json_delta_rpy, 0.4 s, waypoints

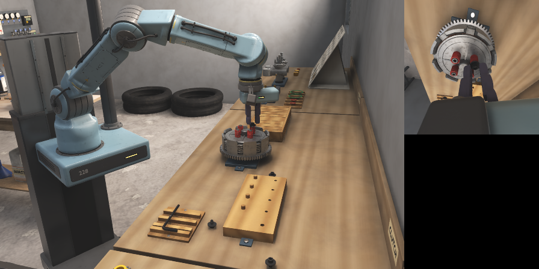R 600 311 115, 0 0 -100, 54 84 0, 14. Base. Camera 1305 -438 460, -73 59 -35, 64 77 -5

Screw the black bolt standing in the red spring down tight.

{"arm": {"position": {"x": 4.0, "y": 1.1, "z": -0.6}, "rotation": {"roll": 0.3, "pitch": -0.2, "yaw": 36.1}, "grip": 0.00}}
